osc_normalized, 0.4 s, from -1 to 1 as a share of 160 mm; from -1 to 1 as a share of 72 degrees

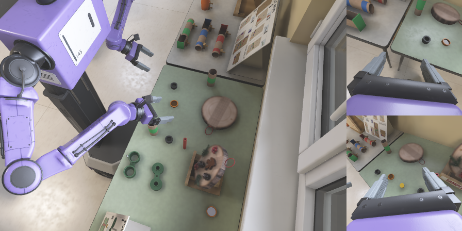R 436 -65 200, 55 61 -57, 73 -68 -2, 94. L 231 255 75, 75 14 -64, 19 -98 0, 94. Base. Camera 650 -521 1041, -17 46 -87, 95 32 -2

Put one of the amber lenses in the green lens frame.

[0.041, -0.215, 0.000, -0.036, 0.027, -0.112, -1.00, 0.000, 0.000, 0.000, 0.000, 0.000, 0.000, -1.00, 0.000, 0.000, 0.000]
